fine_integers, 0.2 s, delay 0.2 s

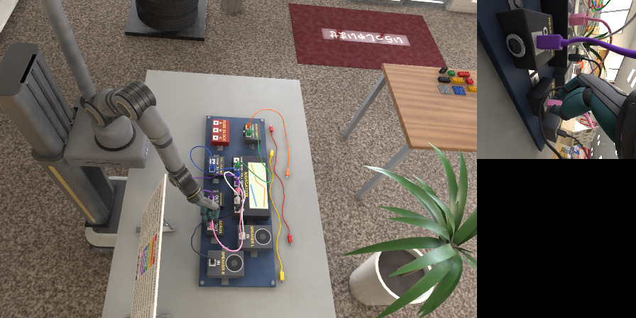R 431 -308 57, 3 -66 -75, 100 3 1, 0, tips 7 32 103, 13 51 106, 5 38 53. Base. Camera 409 -710 1184, 10 52 -85, 99 -1 11
43147,-30838,5717,17729,18127,-6612,0,666,3238,10272,1309,5127,10605,549,3778,5259,0,0,0

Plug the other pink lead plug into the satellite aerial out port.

42789,-31189,4862,17807,18223,-6684,0,1715,6131,8705,2023,1660,8597,547,3778,5247,-22,-16,0
